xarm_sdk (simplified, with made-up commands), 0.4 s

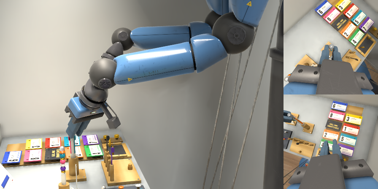R 471 -217 176, 54 23 -81, 38 -92 0, 14. L 542 -16 142, 31 -52 -80, -87 -50 -1, 14. Base. Camera 648 1139 531, -24 -94 -24, -97 25 0
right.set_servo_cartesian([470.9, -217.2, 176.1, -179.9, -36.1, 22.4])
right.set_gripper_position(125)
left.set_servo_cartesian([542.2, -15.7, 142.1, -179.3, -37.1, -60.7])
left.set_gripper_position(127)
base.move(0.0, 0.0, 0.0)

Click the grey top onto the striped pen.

right.set_servo_cartesian([473.2, -217.2, 175.2, -179.8, -35.9, 22.4])
left.set_servo_cartesian([536.1, -13.0, 117.7, -180.1, -35.0, -60.4])
left.set_gripper_position(0)
